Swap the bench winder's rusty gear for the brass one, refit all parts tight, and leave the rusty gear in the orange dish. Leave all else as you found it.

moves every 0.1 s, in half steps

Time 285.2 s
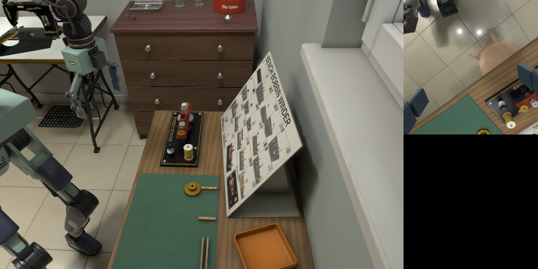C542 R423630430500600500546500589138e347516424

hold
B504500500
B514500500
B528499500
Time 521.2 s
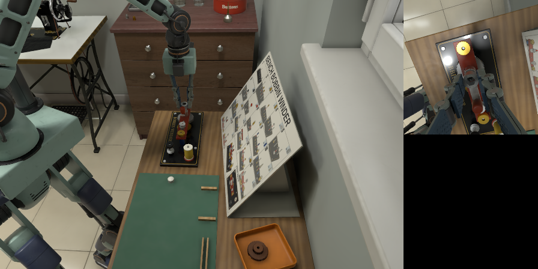C542 R479654461500600500600500493023e418532425

R502496496
R499496502
R498500504
R498506504
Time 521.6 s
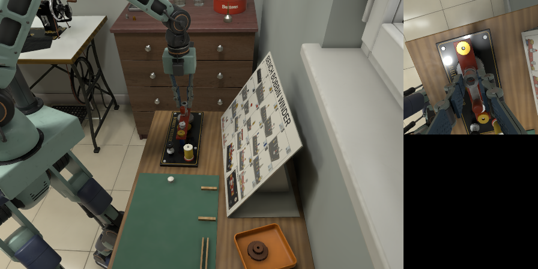C542 R479653461501600500600499493023e418531425

R500510500
R500512500
R500500500
hold
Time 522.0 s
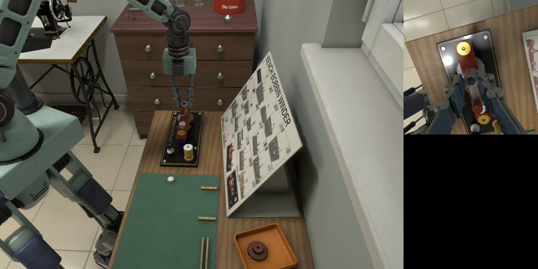C542 R479654461500600500600500493023e418532425

hold
hold
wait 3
R501498498
R503496495
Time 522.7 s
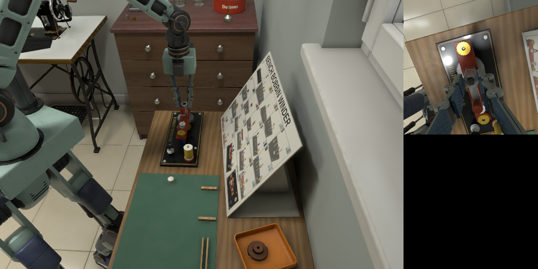C542 R479654461500600500600500493023e418532425

R502496496
R499496502
R497500505
R498506504
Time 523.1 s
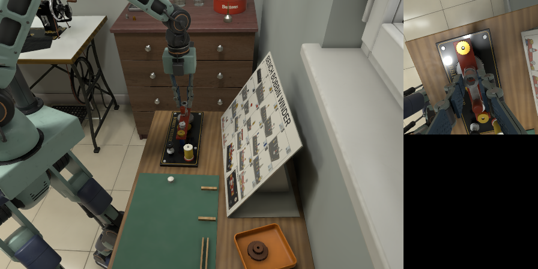C542 R479653461501600500600499493023e418531425

R500510500
R501512498
R501516498
R500500500
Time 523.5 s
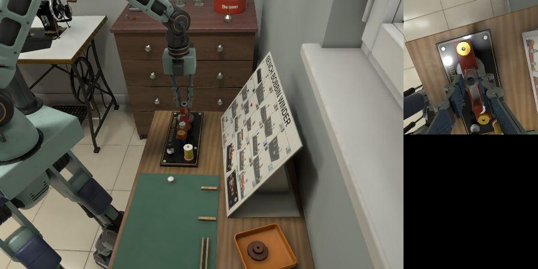C542 R479654461501600500600499493023e418532425

hold
hold
hold
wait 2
R501498498
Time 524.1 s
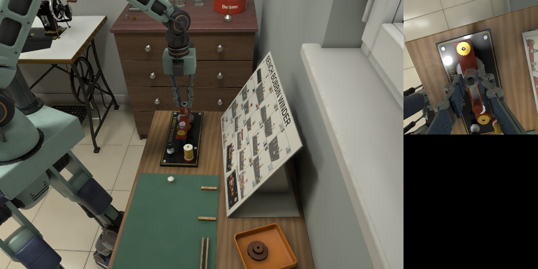C542 R479654461500600500600500493023e418532425

R503496495
hold
R500496500
R495500504
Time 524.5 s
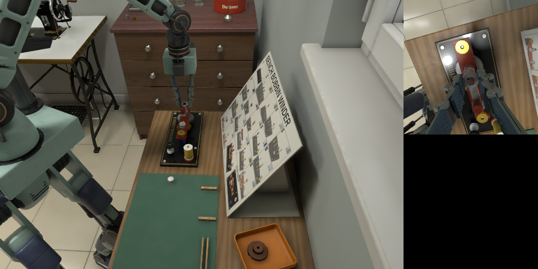C542 R480653460500600500600500493023e418531425

R496504503
R500510500
R500510500
R500500500
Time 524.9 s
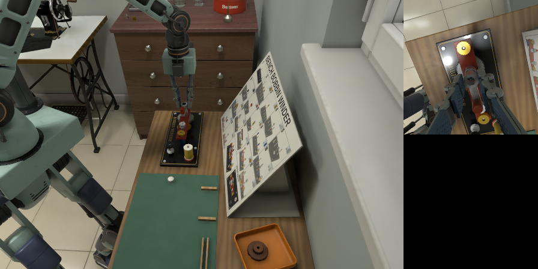C542 R479654461501600500600499493023e418531425

hold
hold
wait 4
R501498498
R504496497
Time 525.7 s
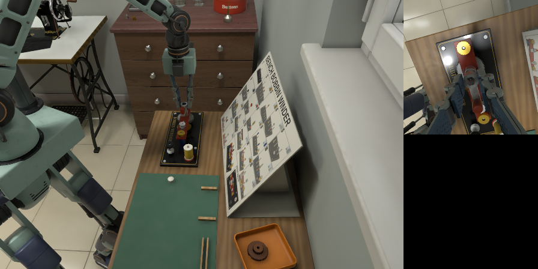C542 R479654461500600500600500493023e418531425

R503496499
R499498502
R496502503
R499506502
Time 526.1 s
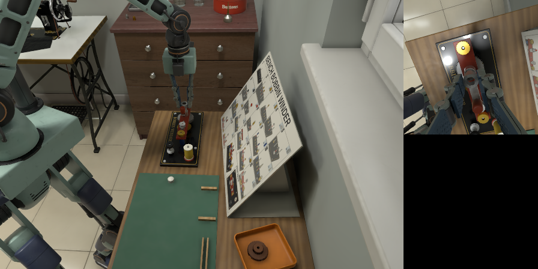C542 R479653461500600500600500493023e418531425

R500510500
R500512500
R500512500
R500510500
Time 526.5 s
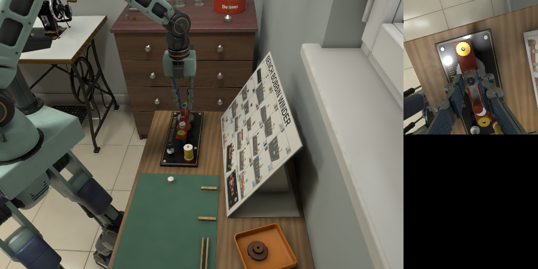C542 R479656461500600500600500493023e419532426

R500510500
R500510500
R500506500
hold
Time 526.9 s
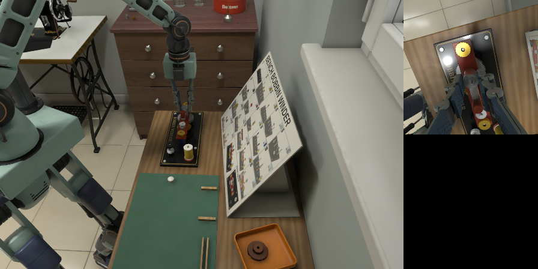C542 R479657461500600500600500493023e419533426

hold
R500502500500500500513
hold
hold
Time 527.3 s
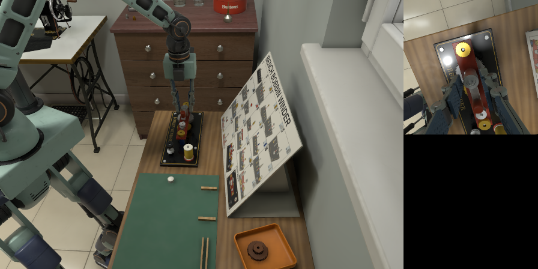C542 R479658461500600500600500493036e419533426

hold
R500496500
R500488500
R500478500
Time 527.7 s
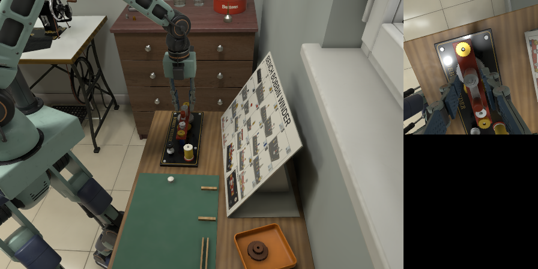C542 R479656461501600500600500493036e419533426

R500470500
R498462490499500502493
R496454469
R493458440
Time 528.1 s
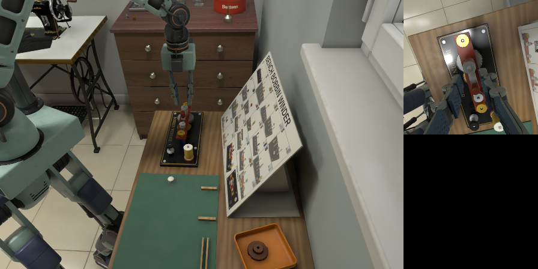C542 R479647456500600500600500493029e415529423

R486484414
R486510401
R485522398
R485526398500500500500
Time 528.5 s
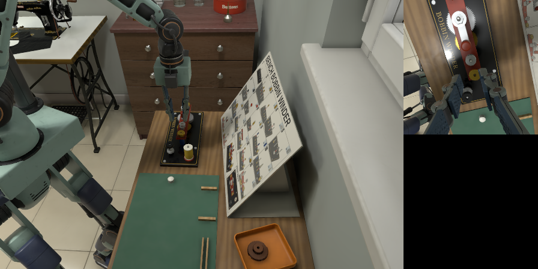C542 R476649435500600500600500493029e411524414

R485526398
R485526398
R485526398
R484530400
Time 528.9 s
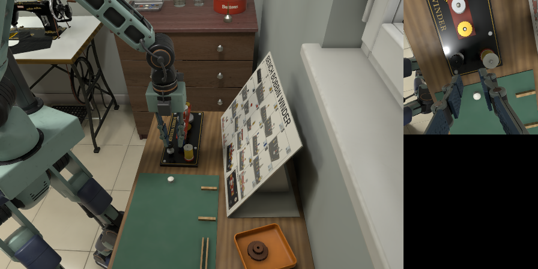C542 R473655412500600501600500493029e411523406

R485538402
R488548415499502502500
R493554447
R496550473
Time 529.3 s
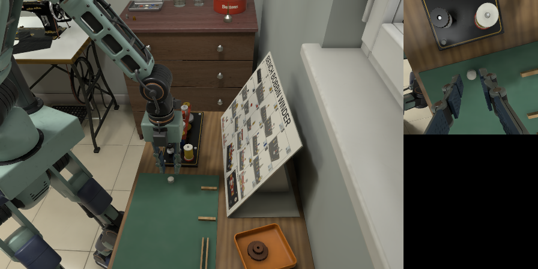C542 R471666397499600501600501492029e417526399

R498526490498500499500
hold
hold
hold
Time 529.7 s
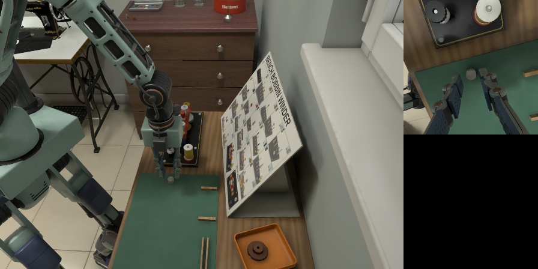C542 R470668396500600500600500492029e419527399

R500514500
R501526498
R501528498
R500522500
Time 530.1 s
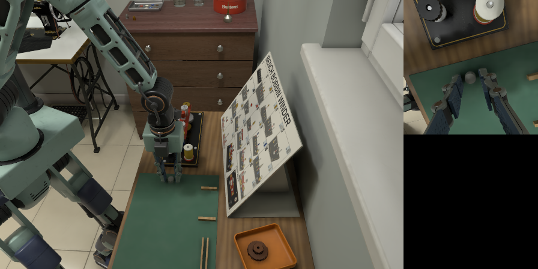C542 R471673396500600500600500492029e422529399

R499512502
hold
hold
R500500500500500500470
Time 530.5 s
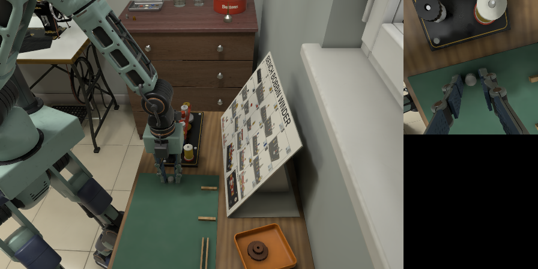C542 R470674396500600500600500492029e423530399

hold
hold
hold
hold
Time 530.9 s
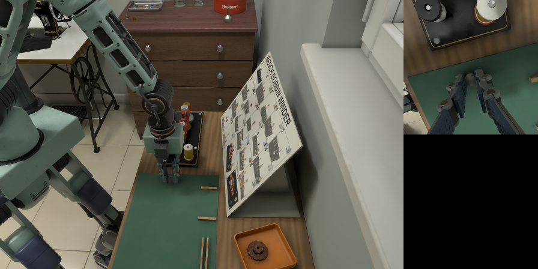C542 R470674396500600500600500492017e423530399

hold
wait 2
R500492500
R500482500
R502462505
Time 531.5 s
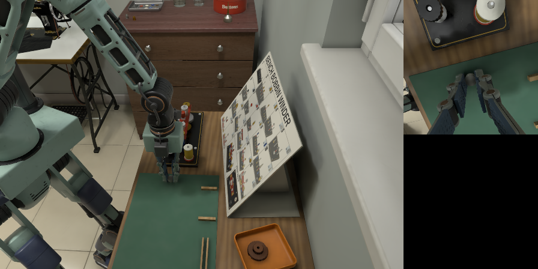C542 R471672396500600500600500492016e422529399

R502448517
R507438539
R508438563
R510450582
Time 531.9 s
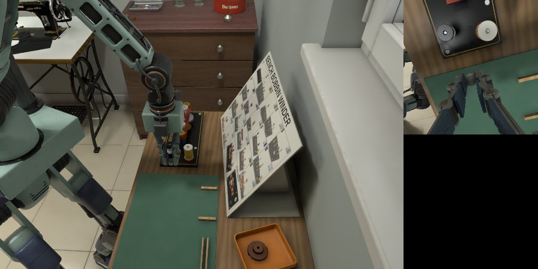C542 R472659404500600500600500492016e413524403

R512464590
R515470593
R514474595
R514476595
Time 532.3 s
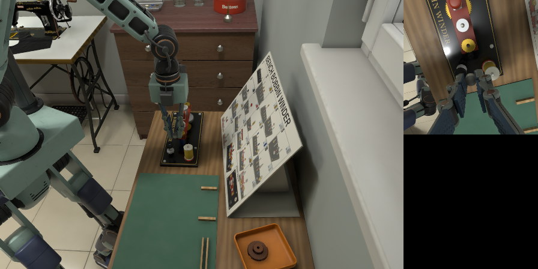C542 R474652425500600500600500492016e411523410

R514476595
R514474595
R512476594
R514486595
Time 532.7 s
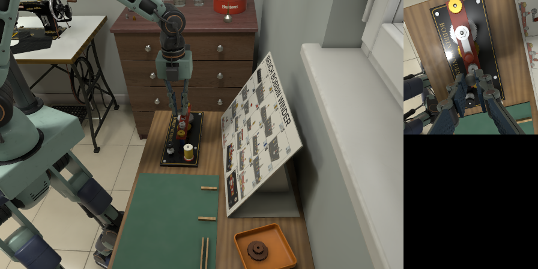C542 R477646445499600500600501492016e412525418

R514498591
R510520568
R505534539
R503528515
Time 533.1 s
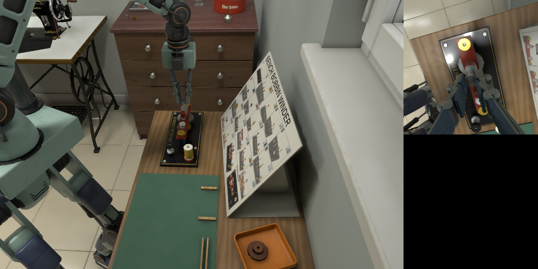C542 R479649460499600499600501492016e416530425

hold
hold
hold
R500508500
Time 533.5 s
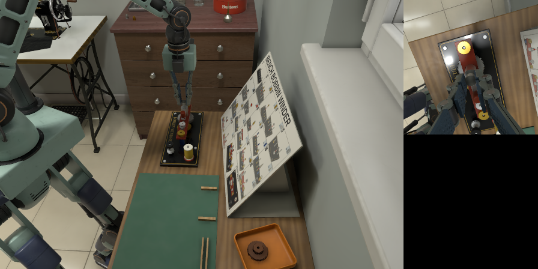C542 R479651461500600500600500492016e416531425

R500514500
R500516500
R500514500
R500514500
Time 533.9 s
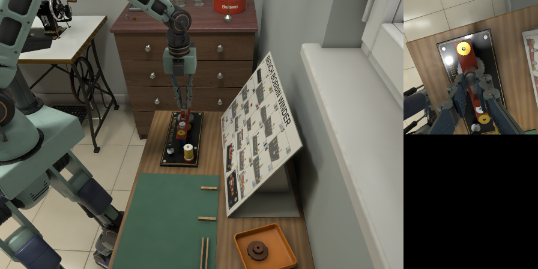C542 R479653461500600500600500492016e418532426

R500516500
R498522499500500500500
R500526500
R500526500
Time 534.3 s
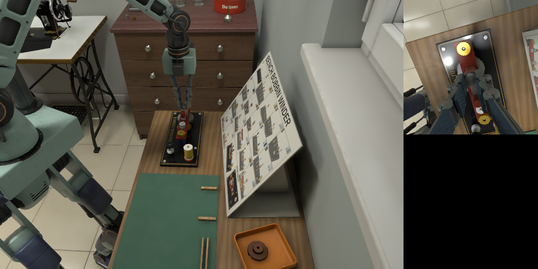C542 R479654461500600501600500492016e418532426

hold
hold
R500520500
R500514500
R500508500
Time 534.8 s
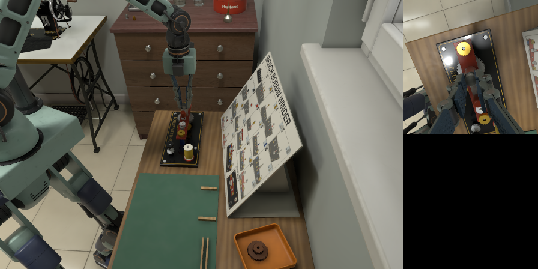C542 R479654461500600500600500492016e418532426

R500502500
R500498500
R500496500
hold
hold
R500500500
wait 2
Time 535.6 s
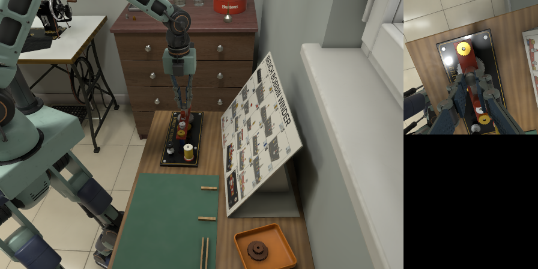C542 R479654461500600500600500492016e417532426

hold
R500500500500500500513
hold
hold
hold
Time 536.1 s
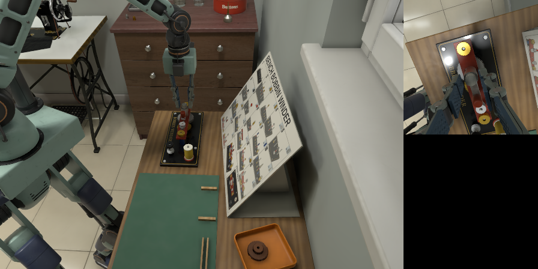C542 R479654461500600500600500492029e417532426

R498494499
R498478499
R500458500500500500540
R498438504500500500540
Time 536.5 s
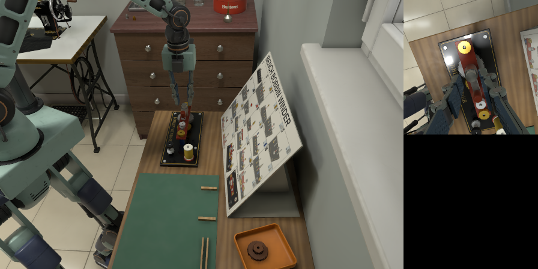C542 R479649461500600500600500492030e415530425

R494426508500500500540
R484420519500500500540
R477424527500500500540
R476438528500500500540
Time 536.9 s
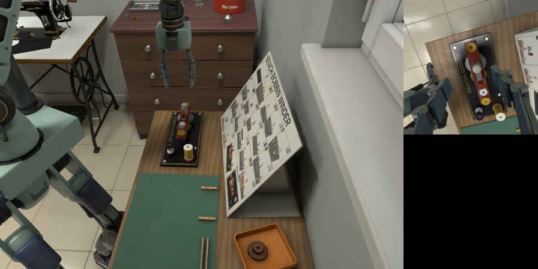C542 R477634464500600501600500492069e408525422

R481460524499500502534
R491482513
hold
hold
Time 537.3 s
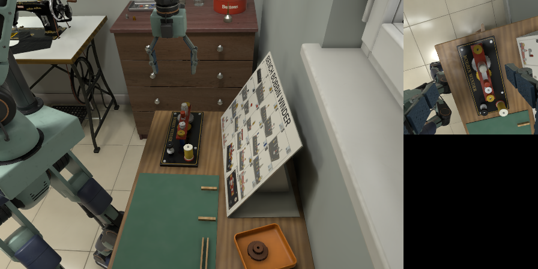C542 R473627468500600500600500492110e406524422

hold
hold
hold
hold
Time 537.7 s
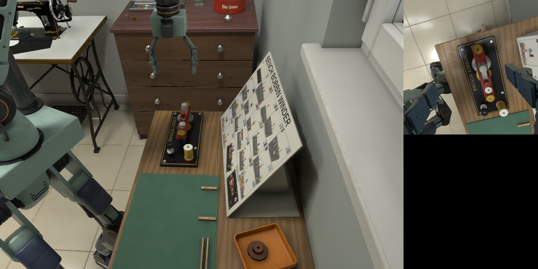C542 R473627468500600500600500492110e406524422

hold
hold
hold
hold
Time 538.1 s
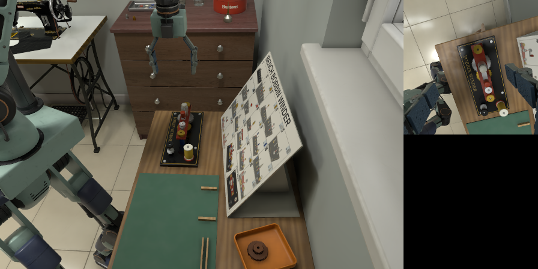C542 R473627468500600500600500492110e406524422

done
